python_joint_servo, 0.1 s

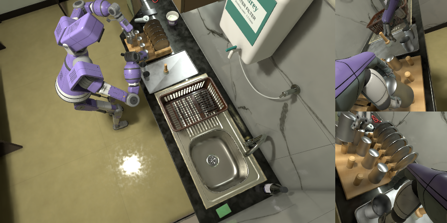R joints 64 30 -42 128 40 -94 28, 440 -39 971, 1 0 -100, 82 57 0, 68, tips 15 5 125, 24 89 125, 7 89 126, -10 40 66. L joints 68 70 -40 121 91 -66 -18, 425 209 998, 0 0 -100, -50 87 0, 40, tips 15 -17 124, 24 -72 126, 6 -73 126, -10 -42 56. Torso joints 447. Base. Camera 288 -969 2293, 12 33 -94, 92 -39 -2
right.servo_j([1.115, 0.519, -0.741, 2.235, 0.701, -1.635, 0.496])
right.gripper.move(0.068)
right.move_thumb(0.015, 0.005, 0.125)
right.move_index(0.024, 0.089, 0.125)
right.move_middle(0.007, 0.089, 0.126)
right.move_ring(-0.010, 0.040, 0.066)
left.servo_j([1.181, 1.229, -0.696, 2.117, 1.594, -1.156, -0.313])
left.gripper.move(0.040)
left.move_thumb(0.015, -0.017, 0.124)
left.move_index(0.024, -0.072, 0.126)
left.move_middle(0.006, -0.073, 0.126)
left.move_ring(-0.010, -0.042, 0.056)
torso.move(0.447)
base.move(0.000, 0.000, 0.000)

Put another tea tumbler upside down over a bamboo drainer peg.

right.servo_j([1.093, 0.526, -0.749, 2.226, 0.682, -1.606, 0.487])
right.gripper.move(0.069)
right.move_ring(-0.010, 0.041, 0.065)
left.servo_j([1.145, 1.234, -0.708, 2.134, 1.547, -1.108, -0.315])
left.gripper.move(0.025)
left.move_thumb(0.016, -0.033, 0.122)
left.move_index(0.023, -0.064, 0.124)
left.move_middle(0.006, -0.064, 0.124)
